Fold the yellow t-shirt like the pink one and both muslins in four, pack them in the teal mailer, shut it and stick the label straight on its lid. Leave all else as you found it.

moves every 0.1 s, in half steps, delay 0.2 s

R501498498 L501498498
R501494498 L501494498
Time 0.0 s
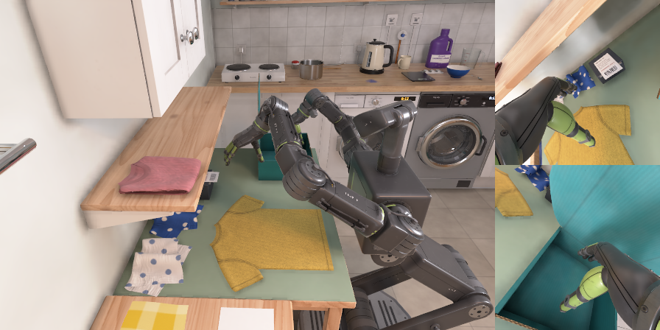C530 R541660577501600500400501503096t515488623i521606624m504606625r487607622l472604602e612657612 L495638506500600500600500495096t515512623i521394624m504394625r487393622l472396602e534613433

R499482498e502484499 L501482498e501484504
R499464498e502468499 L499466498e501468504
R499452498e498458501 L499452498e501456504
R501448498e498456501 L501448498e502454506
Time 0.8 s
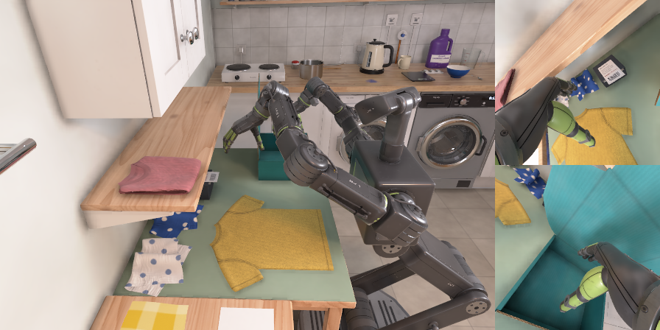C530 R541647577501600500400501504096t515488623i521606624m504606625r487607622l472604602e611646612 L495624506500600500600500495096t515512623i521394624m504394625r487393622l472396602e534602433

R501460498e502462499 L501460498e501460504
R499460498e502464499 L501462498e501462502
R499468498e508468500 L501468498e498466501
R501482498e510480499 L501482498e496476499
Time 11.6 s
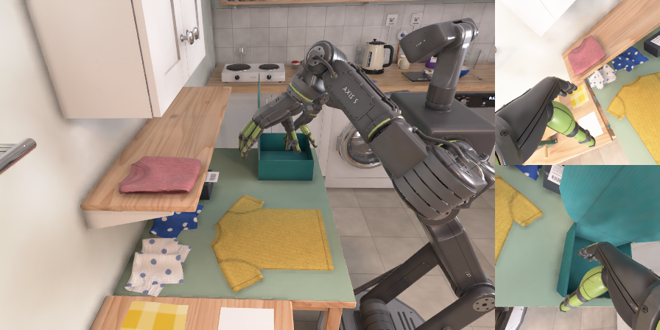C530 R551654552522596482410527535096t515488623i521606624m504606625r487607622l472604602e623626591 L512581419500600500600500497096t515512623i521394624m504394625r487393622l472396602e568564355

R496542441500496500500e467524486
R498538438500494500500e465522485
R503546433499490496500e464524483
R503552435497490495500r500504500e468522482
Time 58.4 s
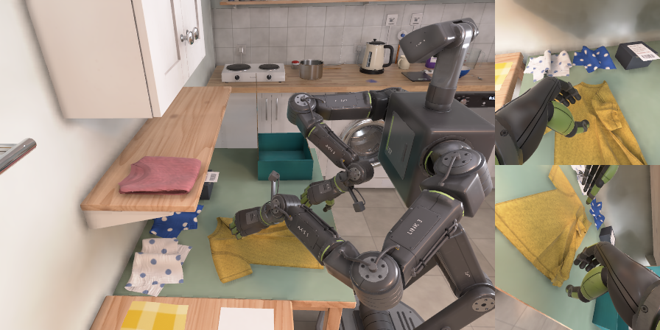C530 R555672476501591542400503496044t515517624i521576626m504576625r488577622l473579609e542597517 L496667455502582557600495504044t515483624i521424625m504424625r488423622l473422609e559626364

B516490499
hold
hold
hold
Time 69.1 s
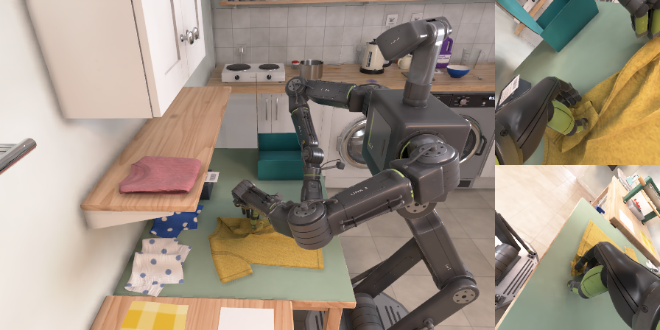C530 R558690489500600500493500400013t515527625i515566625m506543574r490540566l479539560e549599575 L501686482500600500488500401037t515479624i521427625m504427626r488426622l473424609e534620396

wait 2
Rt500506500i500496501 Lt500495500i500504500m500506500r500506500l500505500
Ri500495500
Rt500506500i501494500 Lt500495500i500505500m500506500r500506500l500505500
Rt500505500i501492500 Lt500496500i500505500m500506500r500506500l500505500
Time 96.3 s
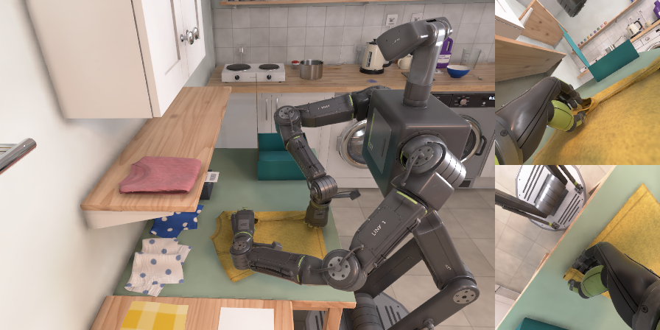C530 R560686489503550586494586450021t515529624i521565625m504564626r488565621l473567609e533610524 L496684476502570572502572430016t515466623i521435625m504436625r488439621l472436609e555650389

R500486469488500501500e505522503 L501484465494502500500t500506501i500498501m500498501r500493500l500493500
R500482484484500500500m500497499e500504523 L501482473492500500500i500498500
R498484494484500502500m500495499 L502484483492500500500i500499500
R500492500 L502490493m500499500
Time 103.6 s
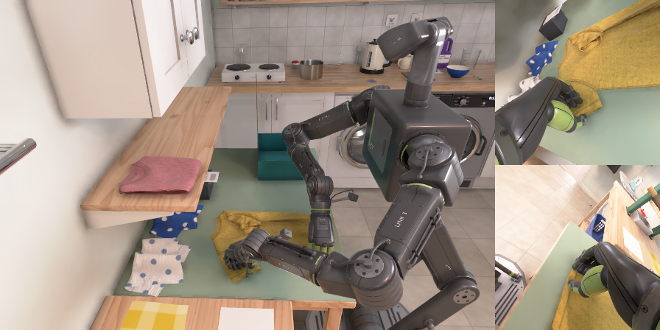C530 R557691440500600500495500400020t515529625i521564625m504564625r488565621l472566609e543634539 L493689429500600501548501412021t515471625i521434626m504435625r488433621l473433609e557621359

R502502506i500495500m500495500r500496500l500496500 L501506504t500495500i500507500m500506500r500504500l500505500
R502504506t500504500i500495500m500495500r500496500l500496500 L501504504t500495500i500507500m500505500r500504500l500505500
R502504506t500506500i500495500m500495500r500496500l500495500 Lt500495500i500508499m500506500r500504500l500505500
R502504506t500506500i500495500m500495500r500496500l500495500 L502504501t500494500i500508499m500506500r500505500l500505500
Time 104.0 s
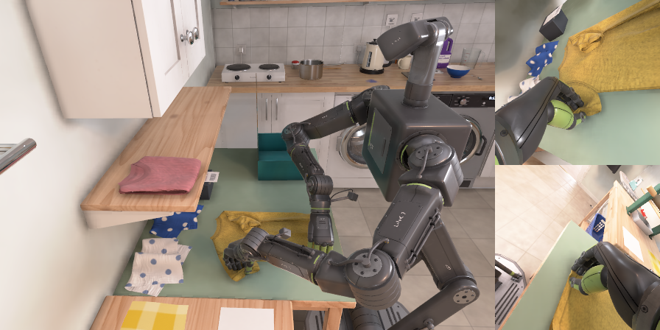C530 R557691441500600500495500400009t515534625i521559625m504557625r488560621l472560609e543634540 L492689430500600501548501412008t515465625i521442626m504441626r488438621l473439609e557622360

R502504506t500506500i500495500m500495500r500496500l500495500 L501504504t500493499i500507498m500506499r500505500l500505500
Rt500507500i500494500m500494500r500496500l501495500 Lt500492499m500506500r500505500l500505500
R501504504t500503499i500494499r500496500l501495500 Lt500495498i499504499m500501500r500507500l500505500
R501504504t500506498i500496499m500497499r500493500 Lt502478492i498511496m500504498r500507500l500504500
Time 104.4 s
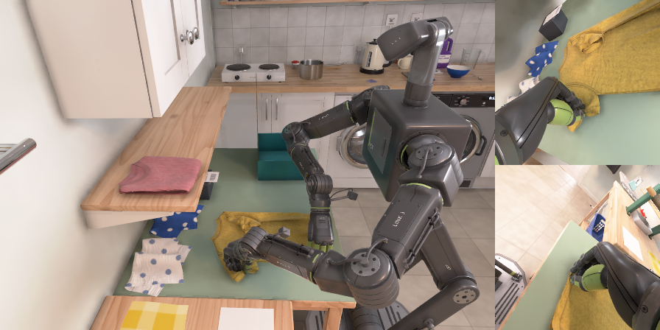C530 R557690442500600500495500400000t515538625i521554626m504552626r488555621l472554609e543634541 L492689431500600500548500412000t515463626i521449626m504448626r488444622l473446609e556622360

Rt502523492i499488496m501493496l500498500 L504506499t504464483i497519491m501508495
Rt504537483i498482492m501490494 Lt506455476i497524488m501510494
Rt506544476i497478489m501488493 L502504499
Rt506543476m501487492
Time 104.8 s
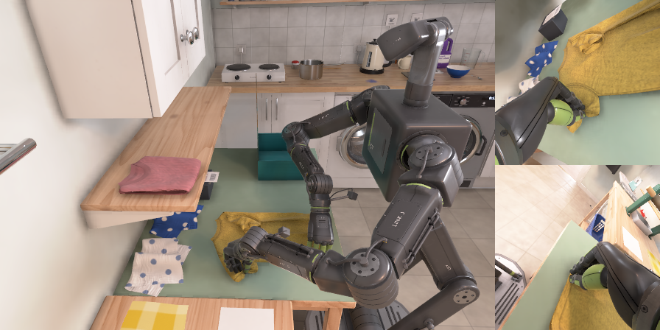C530 R557690442500600500495500400000t515538626i522551626m504549626r488548622l473549609e543634541 L492689431500600500548500412000t515462626i521449626m504451625r488452622l473451609e556622361

hold
Rt506542477m502487493
hold
R501500504 L503500503498500501500
R502496506494500502500 L503488510490504501500
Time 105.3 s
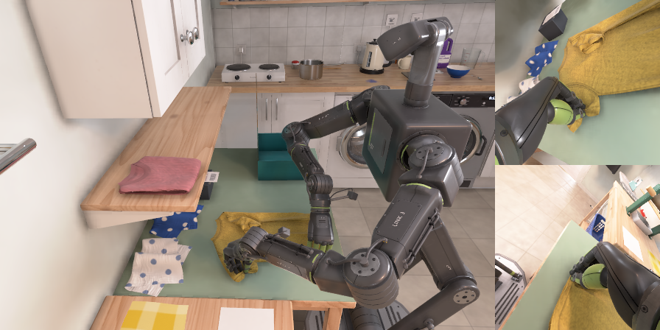C530 R558690442500600500495500400000t514542625i521549625m502550626r488547621l472549609e543634541 L492689430500600500548500412000t515461626i522449626m505451624r488453622l473451609e556622361

R502492508488500501500 L502474516484510500500
R503488512486498502500 L503464520482512501500
R503486512486498502500 L503462520479510499500t505458476
R503486510486500502500 L502466524479510499500
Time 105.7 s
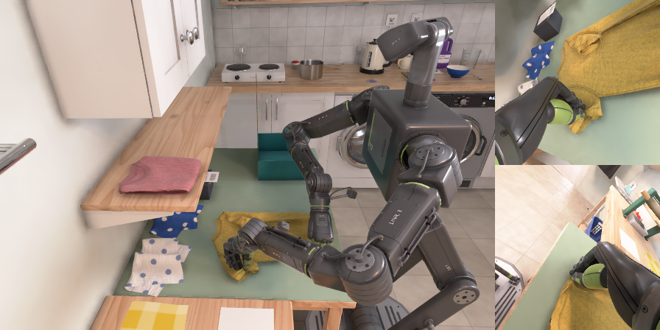C530 R557689443500600494496494400000t514542625i521549625m502550626r488547621l472549609e544634544 L492686432500600492544493410000t515461626i522448626m505452624r488453622l473451609e554620362

R503488510486500502500 L502470529481512499500
R503490512485500500500 L502472529482514496500
R501490512487500499500 L502472531482514496500
R501490512488500501500 L503472532482514496500
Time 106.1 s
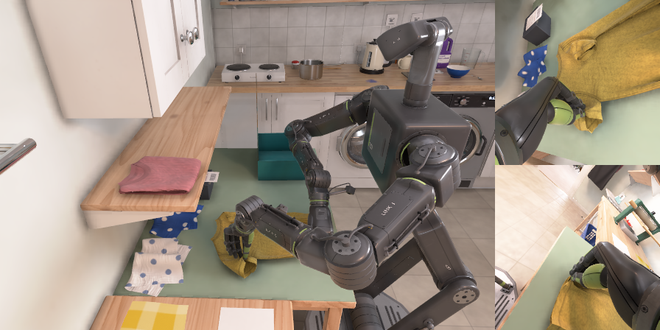C530 R558687444499599484496484401000t513543625i521549625m502550626r488547621l472549609e547635551 L492679437499597478536479409000t515460625i522448626m505452624r488453622l473451609e548616367

R504490514488500501500 L503476534482514496500
R504494515488500501500 L504482538482514496500
R502496516486500502500 L505486540482512496500
R502494516486500502500 L503486543482512496500e468484558
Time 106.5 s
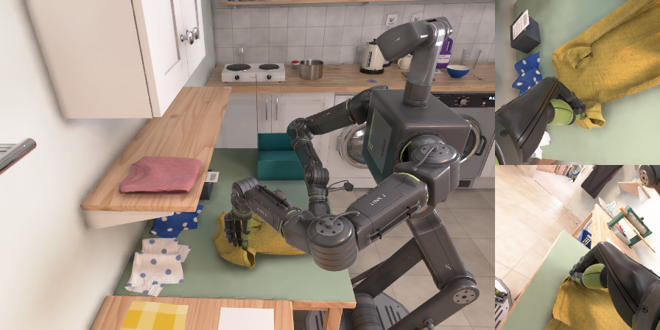C530 R558685447499597475496475403000t513543625i521549625m502550626r488547621l472549609e550636557 L492674443499594465525466409000t515460625i522448626m505452624r488453622l473451609e541613375

R502494516485500500500 L503490543482512496500e471482560
R502496516485500500500 L503494541482512495500
R502500516486500502500 L503498541482512495500
R502500516486500502500 L505502542484512494500
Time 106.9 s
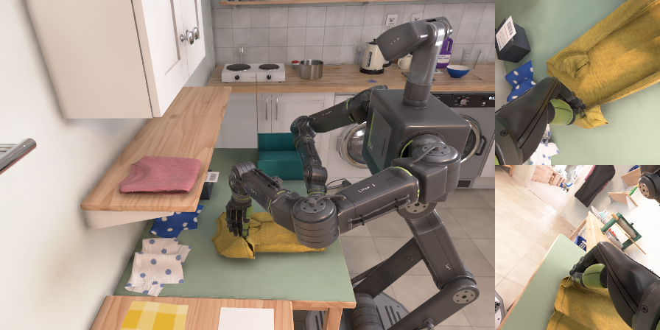C530 R558684450499593465496465407000t513543625i521549625m502550626r488547621l472549609e555637564 L493672452498588453516454413000t514458624i523448626m504451624r488453622l473451609e534609387

R504502515485500500500 L505506540482510495500
R504502515485500500500 L503508541482510495500t506461478
R502500514488500501500 L502508537484510496500
R502500508492500502500 L503504520491506496500
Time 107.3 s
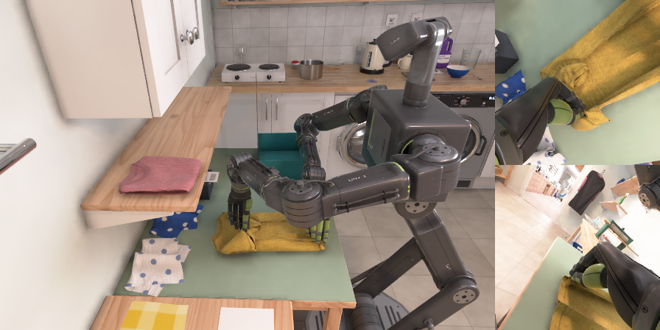C530 R558684453498589455496455411000t513543625i521549625m502550626r488547621l472549609e559637569 L493673460498581441506442419000t514457624i523448626m504451624r488453622l473451609e530609402

R502500501
hold
hold
L502498499
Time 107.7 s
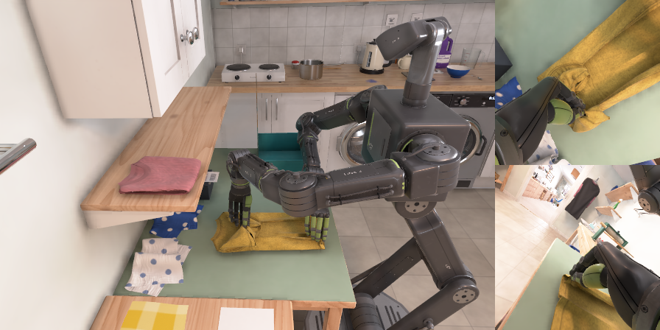C530 R558684454497587450496450413000t513543625i521549625m502550626r488547621l472549609e562636572 L493674464498577437502437423000t514457624i523448626m504451624r488453622l473451609e529609411

hold
R503498497 L502498499
L501500498
hold
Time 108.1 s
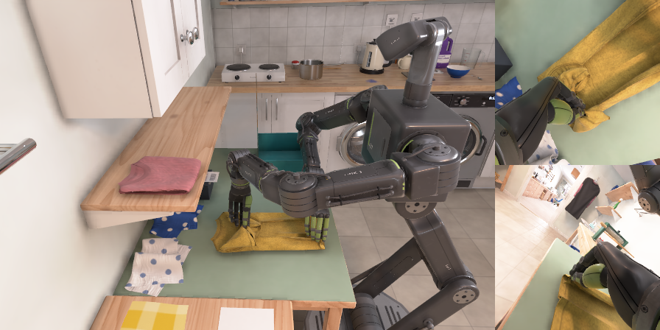C530 R558684454498587450496450413000t513543625i521549625m502550626r488547621l472549609e562636572 L493674464498578437502437422000t514457624i523448626m504451624r488453622l473451609e529609411

hold
hold
hold
R503500503496500499500 L503504510494502500500
R502500508492500500500 L503510518489506497500
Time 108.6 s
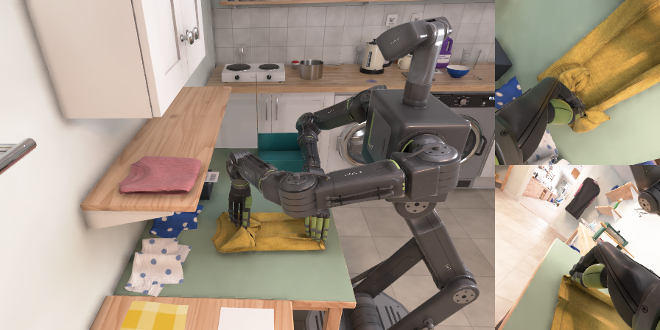C530 R558684454498587450496450413000t513543625i521549625m502550626r488547621l472549609e562637572 L493674464498578437502437422000t514457624i523448626m504451624r488453622l473451609e529609411

R501502510488498501500 L502512524486506495500
R503502510488498501500 L502510524484506496500
R503502510490500501500 L502512524484506496500
R503502510490500501500 L504512522487506497500
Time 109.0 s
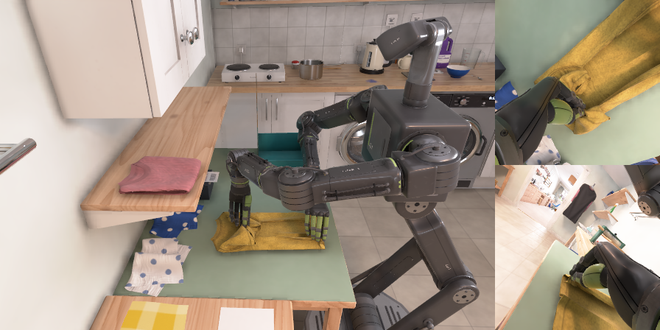C530 R558685455498583445497445417000t513543625i521549625m502550626r488547621l472549609e562636574 L493677468497572431498431428000t514457624i523448626m504450624r488453622l473451609e529610419

R502506508488500501500 L503514520487506497500
R502506508488500501500 L503516518486506495500
R504506507490500501500 L503518518486504495500
R502508508490500501500 L504516515486504495500
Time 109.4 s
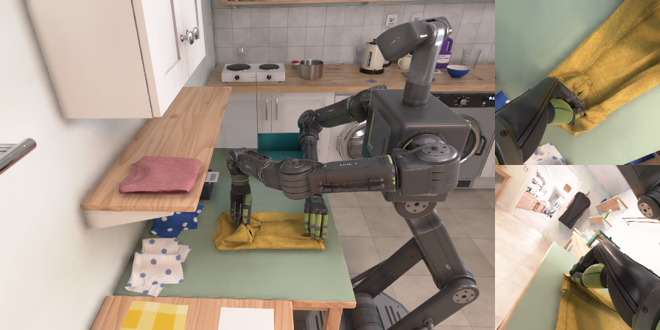C530 R558685457498578438497438422000t513543625i521549625m502550626r488547621l472549609e564635576 L493680472496564424493424436000t514457624i523448626m504450625r488453622l473451609e531612432

R503504503 L503506510
L502500501
R501498498
hold
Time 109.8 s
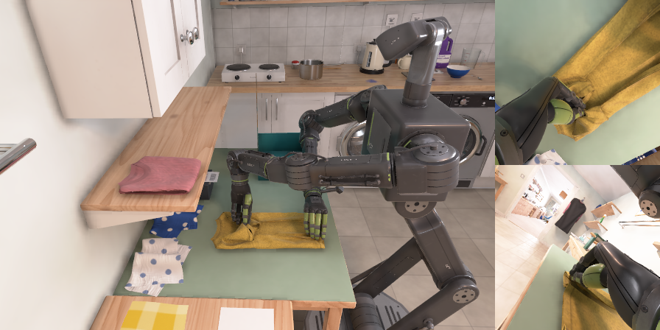C530 R558687459497574433497433426000t513543625i521549625m502550626r488547621l472549609e565636576 L493683476497558419489419442000t514457624i523448626m504450625r488453622l473451609e536615446

hold
hold
L504496499
L505496497
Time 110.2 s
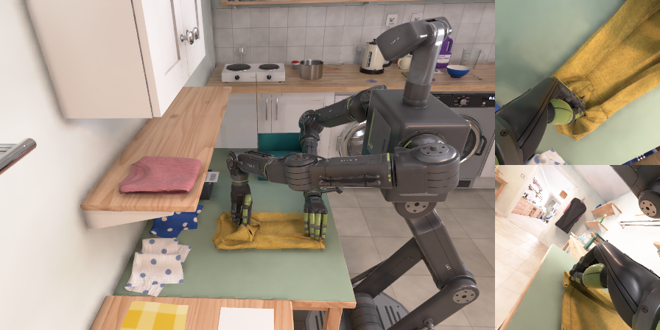C530 R558687459497575433497433426000t513543625i521549625m502550626r488547621l472549609e565635576 L493683475496559419489419442000t514457624i523448626m504450625r488453622l473451609e536615446

hold
hold
hold
hold
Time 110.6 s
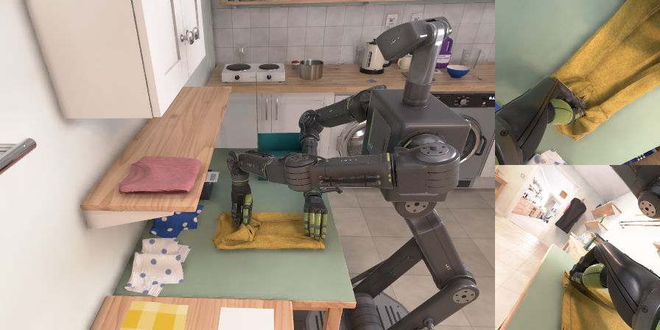C530 R558687459497575433497433426000t513543625i521549625m502550626r488547621l472549609e565635577 L494683475496559419489419442000t514457624i523448626m504450625r488453622l473451609e535615445

R503500503 L502498506
R505500509 L502500514
R504500514498500501500 L503500518
R504500514 L502500516500500500500
L502498508
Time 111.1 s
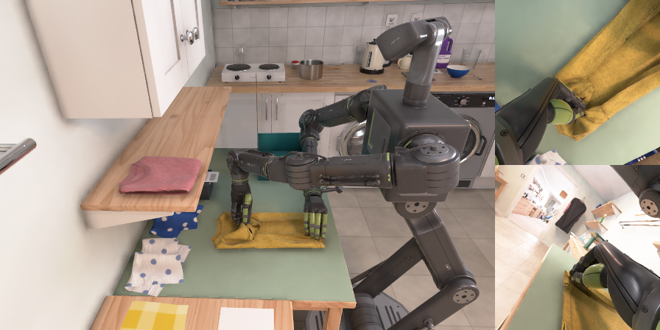C530 R558687460497575433497433425000t513543625i521549625m502550626r488547621l472549609e565635577 L493683477497559419489419442000t514457624i523448626m504450625r488453622l473451609e537615448

R502498499 L504498501
hold
hold
hold
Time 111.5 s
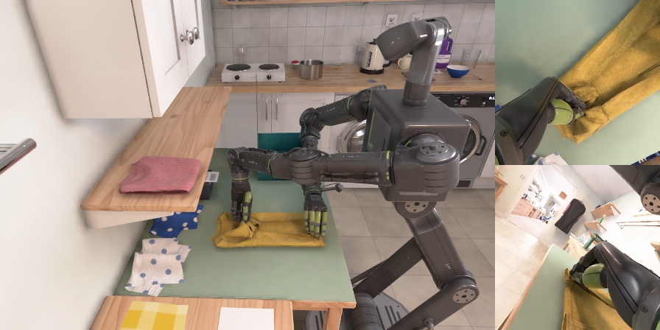C530 R559687462497574433497433426000t513543625i521549625m502550626r488547621l472549609e566634578 L493683479497559419489419442000t514457624i523448626m504450625r488453622l473451609e540616453

hold
hold
L505496495
hold
hold
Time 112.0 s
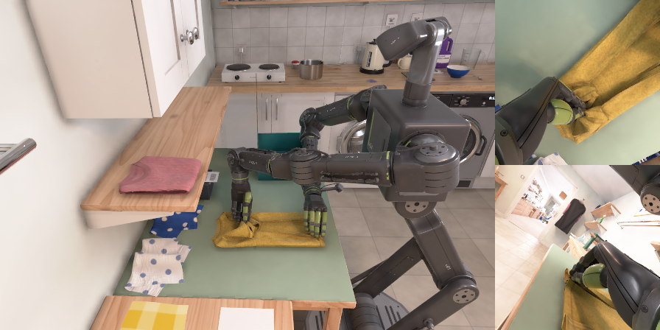C530 R559687462497574433497433426000t513543625i521549625m502550626r488547621l472549609e566634578 L493683479497559419489419442000t514457624i523448626m504450625r488453622l473451609e540616453

hold
hold
Rt507539478m503488493r499501500 L504498499t506463479i495525488l500499500
R502498499t505525488i499491495m502496496r499507501l499506501 Lt504477488i497512495m500501498r499493501l498494501
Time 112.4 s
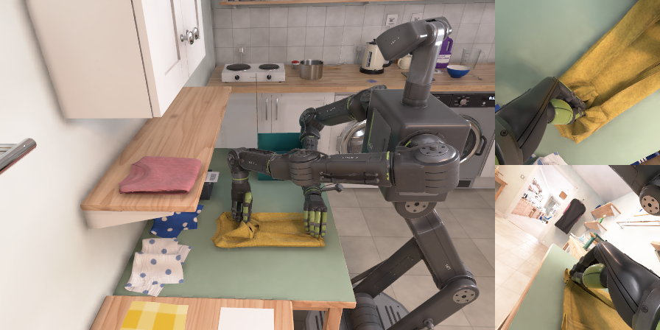C530 R559687462497574433497433426000t513543625i521549625m502550626r488547621l472549609e566634578 L493683479497559419489419442000t514457624i523448626m504450625r488453622l473451609e539615452

Rt503500497i500508500m501510499r499514501l498513501 Lt502504498i499494499m500488500r499483501l498484501
R504498499t502483500i500519501m502516499r500516500l499520500 Lt501521500i499483500m500480501r500481501l499479500
Rt501479500i499519500m502513499r501517500l501516500 L504498499t501525501i499482498m500482501r501482500l501485500
R502500499t500481501i499514500m501511500r501509499l502507499 Lt500519501m500488500r501491499l501492499
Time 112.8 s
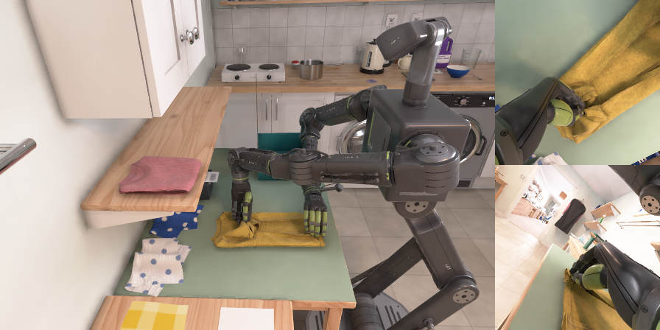C530 R559687462497574433497433426000t514543623i522554625m503557625r487557622l471558610e566634579 L494683479497559419489419442000t514457623i522444626m504443624r487441622l471440610e539616452

R502500501502500499500t500493500i499504500m500505500r500505500l501503499 Lt500506500i499495499m500494500r500495499l501495499
Rm500502500r500501500
Lm500497501
R500500500 L504498499
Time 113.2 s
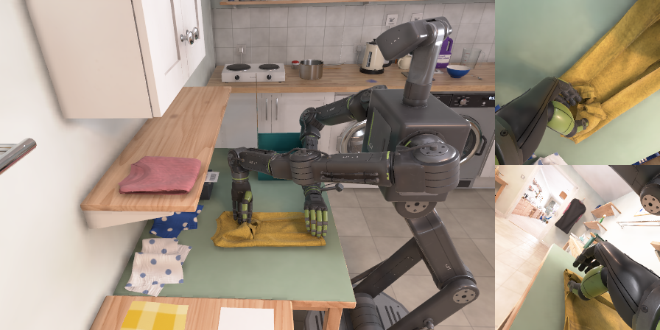C530 R559687462498574433497433426029t515526624i521570626m504569625r488569622l472570609e566634579 L494683479497559419489419442036t515479624i521427625m504428625r488428622l472427609e539616453

Rt500498501 Le507510511
R502498499
Rt500497501
Lm499498500
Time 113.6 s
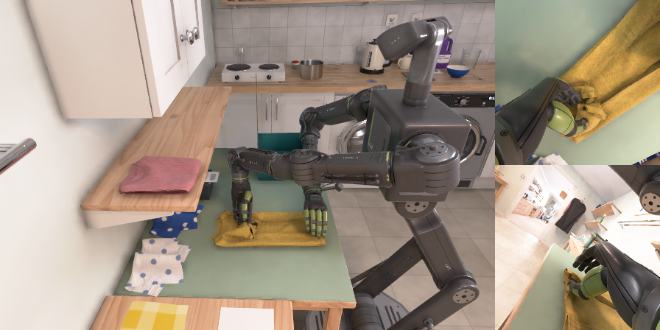C530 R559687463498574433497433426028t515526624i521569626m504569625r488569622l472571609e566633579 L494683480497559419489420442036t515479624i521428625m504427625r487428622l473426609e540616454

Rt500497501
Rt500496500
Lm500499501
R502500499
R502494506502500501500 L501494504506500500500
R502486516506500500500 L501484512516500500500r500499500
R501480520508500500500 L502474516522500498500
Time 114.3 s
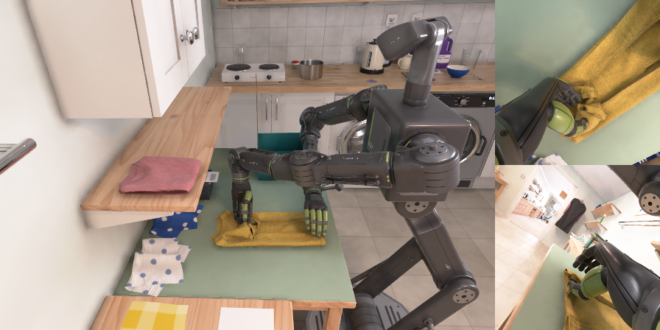C530 R559687463498575433497433426030t515525624i521569626m504569625r488569622l472571609e566633579 L494683480497559419489420441036t515479624i521428625m504428626r487428622l473426609e540617453

R502480522508500500500t500501500 L504472514524500498500
R501478520510502499500t500502500 L505474509525496500500m500501499e480504449
R498478517514506496500 L502474499523494502500r500501500e481502439
R495476512517508495500 L502476491522492504500e480496435
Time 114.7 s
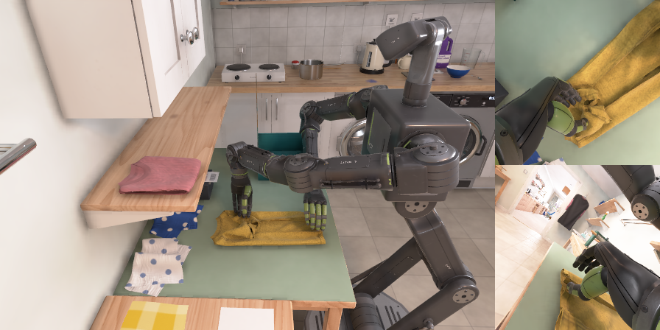C530 R559684468497579438497438422032t515523624i521569626m504569625r488569622l472571609e566628583 L494679484497572430488430429036t515479624i521428625m504427626r487427622l473426609e535615445

R494476510519510495500 L500476485522490504500e484494432
R494476508519510495500 L502478483522488504500e487498435
R492478510521512492500 L502476483522488504500e491500436
R492476510521512494500 L502476485522490504500
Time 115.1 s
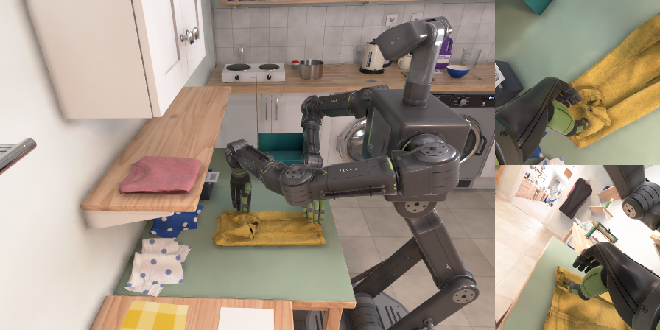C530 R557679472497586449490449415030t515524624i521569626m504569625r488569622l472571609e568623586 L493674483499582443495443418036t515479624i521428625m504428625r487428622l473426609e531615430

R494476510521512494500 L500476484522490504500
R494476508519510495500 L502478483522488504500
R492478508519510495500 L502478483522488504500
R492478508521512492500 L502478483522490504500
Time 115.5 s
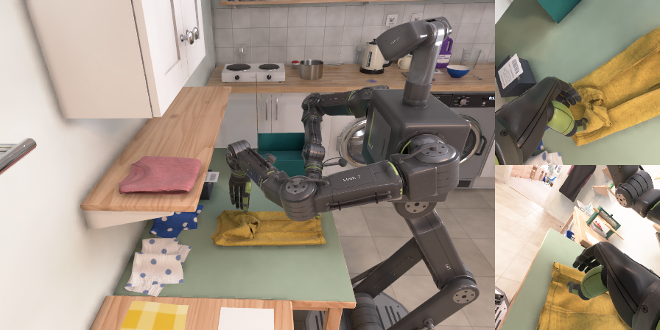C530 R555675475497593464480464409030t515524624i521569626m504569625r488569622l472571609e569621588 L493670480500590457504457410036t515479624i521428625m504428625r487428622l473426609e530616416

R494476508521512492500 L502478483522490504500e512522453
R495482505515508496500 L501484487516492504500e510518468
L502492493
R502498499
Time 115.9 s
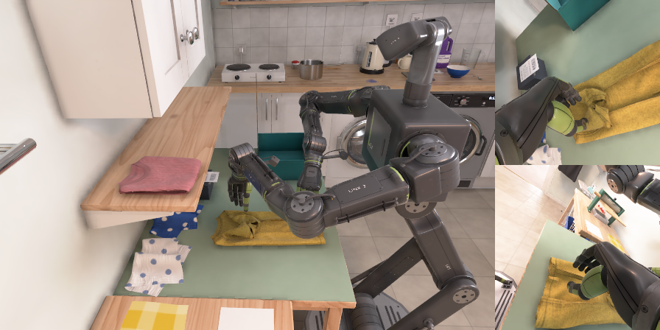C530 R554671478499598478471479407030t515524624i521569626m504569625r488569622l472571609e565618587 L493665478499596473513473405036t515479624i521428625m504428625r487428622l473426609e532619404

R502498499 L502498499500500500500
hold
B496503500
B486511500
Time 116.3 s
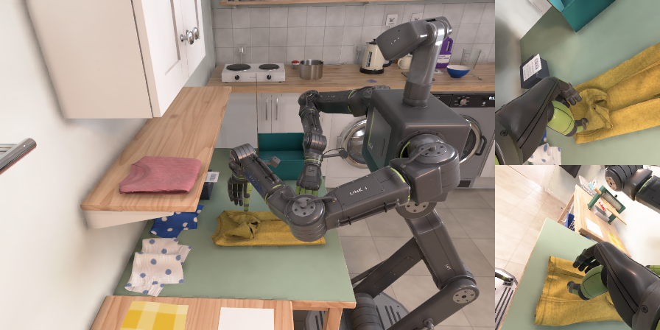C530 R553670478499598479471480406030t515524624i521569626m504569625r488569622l472571609e564617586 L493665478499597474514474404036t515479624i521428625m504428625r487428622l473426609e532619402

B473521499
B464527499
B462529499
B467525500
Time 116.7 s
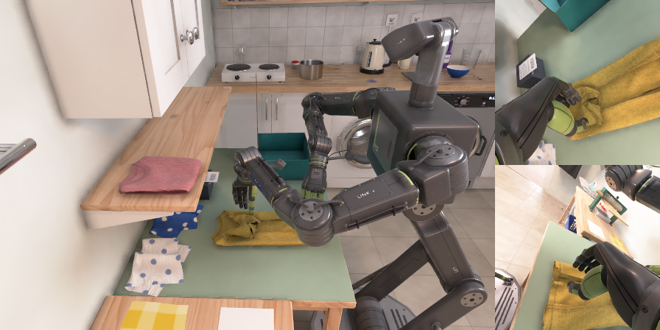C530 R560671473500598479470480407030t515524624i521569626m504569625r488569622l472571609e570617581 L500666472499596473513474404036t515479624i521428625m504428625r487428622l473426609e538619397

B479516500
hold
hold
hold
